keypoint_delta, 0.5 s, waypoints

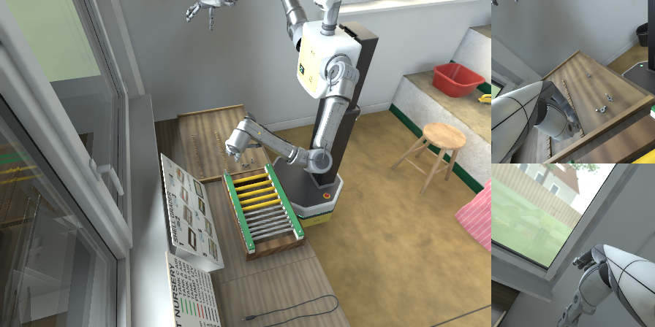R -231 608 1559, -41 90 -12, -90 -43 -11, 104, tips 9 -10 133, 25 112 135, 7 113 135, -11 113 131. L -39 977 949, 0 100 0, 27 0 -96, 0, tips 17 -43 132, 18 -58 133, 7 -47 79, -10 -43 70. Base. Camera 1101, 0 73 69, 100 0 0

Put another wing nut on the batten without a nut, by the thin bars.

R500500500500500500500500500t500500500i500500500m500500500r500500500 L529566555499500496506500507t498508501i498492502m500500501r500500502 B500500500
